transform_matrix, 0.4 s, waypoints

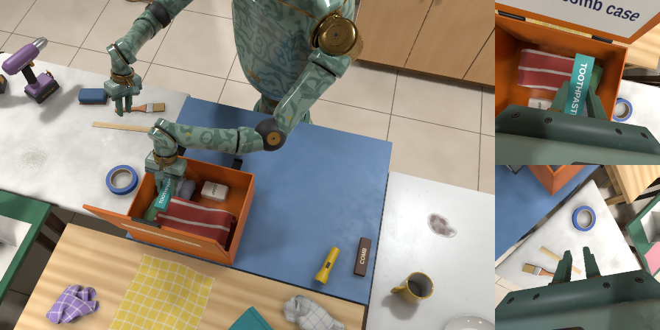R 559 -175 210, 33 11 -94, 93 11 34, 22. L 617 143 190, 32 20 -93, 54 -84 1, 31. Base. Camera 774 737 1368, -29 -37 -88, -76 65 -2
right matrix: -0.141 0.933 0.330 0.559 0.988 0.111 0.110 -0.175 0.066 0.341 -0.938 0.210; gripper: 0.022
left matrix: 0.778 0.543 0.316 0.617 0.505 -0.840 0.198 0.143 0.373 0.005 -0.928 0.190; gripper: 0.031
base: 0.000 0.000 0.000

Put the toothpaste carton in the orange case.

right matrix: -0.142 0.933 0.330 0.559 0.988 0.111 0.110 -0.175 0.066 0.341 -0.938 0.210
left matrix: 0.783 0.531 0.323 0.639 0.494 -0.847 0.196 0.150 0.378 0.007 -0.926 0.131; gripper: 0.029
